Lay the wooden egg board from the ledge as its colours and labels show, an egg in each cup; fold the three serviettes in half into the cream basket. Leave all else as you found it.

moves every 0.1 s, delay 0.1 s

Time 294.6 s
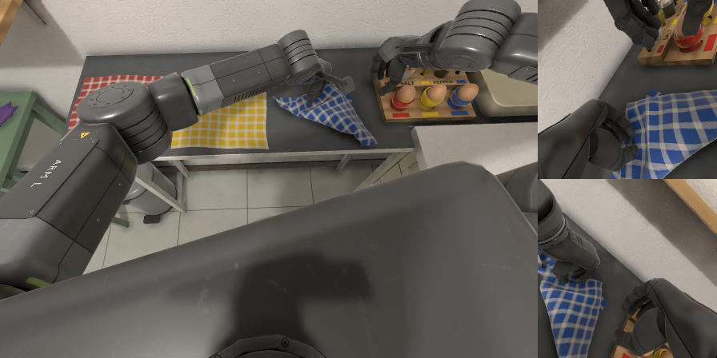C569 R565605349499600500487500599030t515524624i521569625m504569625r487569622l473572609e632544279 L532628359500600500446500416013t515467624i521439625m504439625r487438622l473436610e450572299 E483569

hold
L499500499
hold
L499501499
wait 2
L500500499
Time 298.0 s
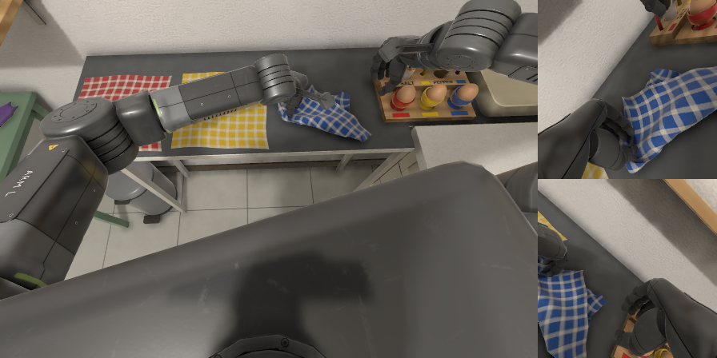C569 R565605349499600500487500599030t515524624i521569625m504569625r487569622l473572609e632544279 L518631351501600501460501408013t515467624i521439625m504439626r487438622l473436610e434577296 E483569

L491500491499497500500t500501500
L490500491500497501500
L490501491500496501500
L491501490500496500500m499499499
L491500491499497500500
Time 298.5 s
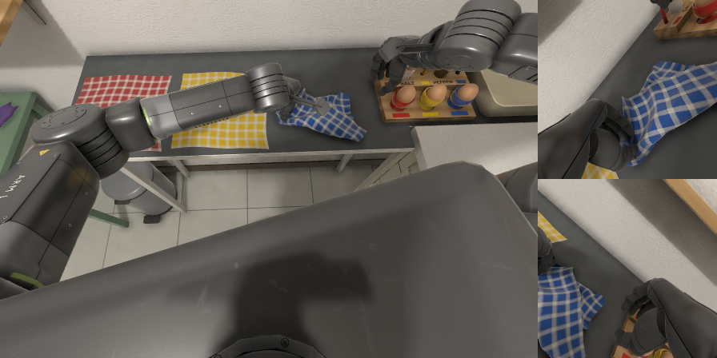C569 R565605349499600500487500599030t515524624i521569625m504569625r487569622l473572609e632544279 L513631347500600501466501406013t515467624i521439625m504439626r487438622l473436610e430579294 E483569

L493500493499498500500t500503501
L495500496
L497500497500499500500t499503501
Lt499503501m501500501
L499501499
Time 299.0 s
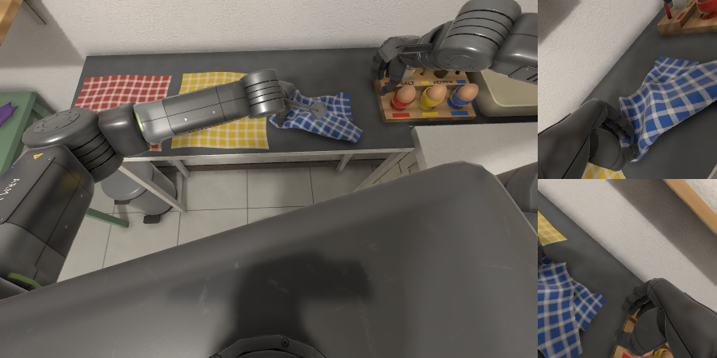C569 R565605349499600500487500599030t515524624i521569625m504569625r487569622l473572609e632544279 L511631344500600500469500405013t516467624i521439625m503438625r487438622l473436610e428579294 E483569

Lt499503501m501501501
hold
Rt500501500i500499500m500499500r500499500l500499500 Lt498503500
R498500498t500505500i500495500m500495500r500495500l500495500
R497503497500499500500r500495500
R495506494500498499500t500504500i500495500m500495500r500495500l500495500 Lt499503501
R493509493500497499500t500503500i500496500m500496500r500496500l500496500 Lm499500500
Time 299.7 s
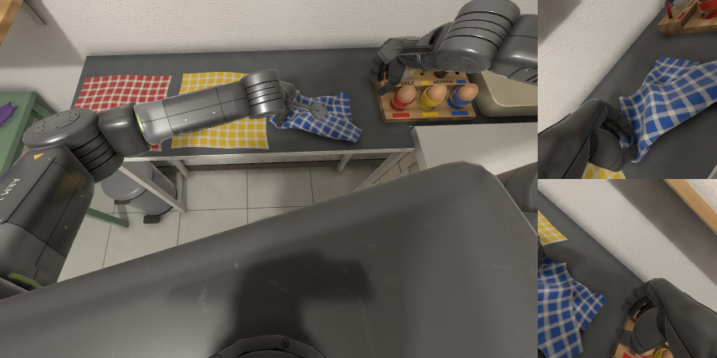C569 R565606349499600500486500599021t515529624i521565625m504565625r487565622l473568609e632544279 L511631345500600500469500405014t515468624i521439625m504439625r487438622l473436610e428579294 E483569

R491512490500496500500t500499500i499500500m500499500r500498500
R490514489500495500500t500505499i500498499m500499499 L499501499
R489516488500495500500t500502500i500499500m500499500 Lm500499500
R489516488500495500500t500503500i500498500m500498500
R489516487500495500500t501508498i500495499m500497499
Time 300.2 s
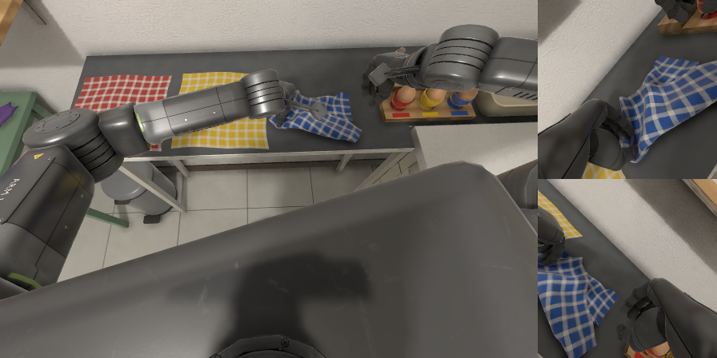C569 R561613344500600500479500598014t515532624i521561625m504562625r487562622l472564609e631545281 L511631345500600500469500405014t515468625i521439625m504439625r487438622l473436610e428579294 E483569

R489516487500495499500t500499500i500501500m499500500
R489517488500496500500t500498501i500502501 Lt500503500
R490517489500496500500m500501501
R493517491500497500500
R495517494500498500500
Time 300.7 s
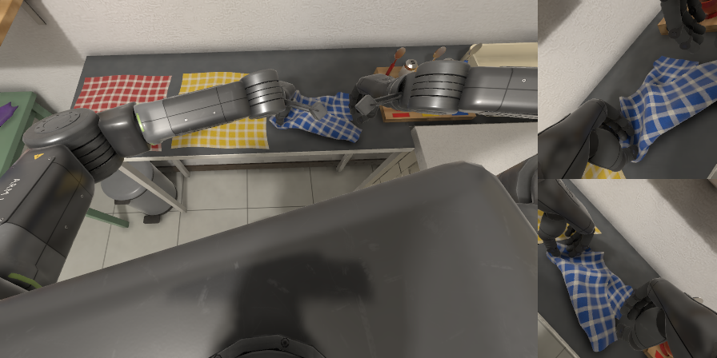C569 R556622338500600500472500596014t515532624i521562626m504561625r487562622l472564609e630546284 L511631345500600500469500405014t515468624i521439625m504439625r487438622l473436610e428579294 E483569

R497515496
R498512497
R498508498 Lm501499501
R498507499
R499504499
